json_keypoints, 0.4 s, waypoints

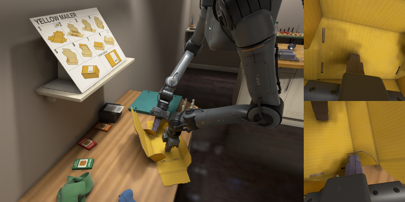R 304 -32 873, 27 62 -74, 81 27 52, 0. L 219 73 836, 18 -14 -97, 31 -93 19, 0. Base. Camera 195 824 1569, 12 -85 -51, -99 -14 0
{"right": {"points": [272.1, -106.5, 961.9, 296.2, -35.1, 868.0, 312.5, -29.7, 878.3]}, "left": {"points": [197.8, 90.0, 953.1, 222.4, 63.8, 838.2, 216.2, 82.4, 834.3]}, "base": [0.0, 0.0, 0.000]}

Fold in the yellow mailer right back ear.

{"right": {"points": [271.3, -106.1, 960.6, 295.1, -35.0, 866.3, 311.7, -29.5, 876.9]}, "left": {"points": [197.4, 88.6, 943.1, 223.4, 62.9, 828.4, 217.2, 81.5, 824.5]}, "base": [0.1, 0.1, 0.000]}
